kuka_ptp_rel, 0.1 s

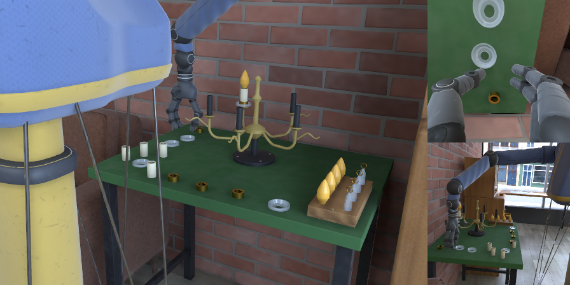R joints 85 -10 -121 64 -61 7 78, 772 243 50, 0 0 -100, 0 100 0, 53, tips 0 -39 177, 15 36 178, -15 36 178. Torso joints 839. Base. Camera -544 -728 520, 80 51 -32, 54 -84 2

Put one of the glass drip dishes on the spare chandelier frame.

PTP_REL {A1 0.48, A2 1.11, A3 0.43, A4 2.26, A5 -0.18, A6 -0.75, A7 0.80}
GRIP(52.4)
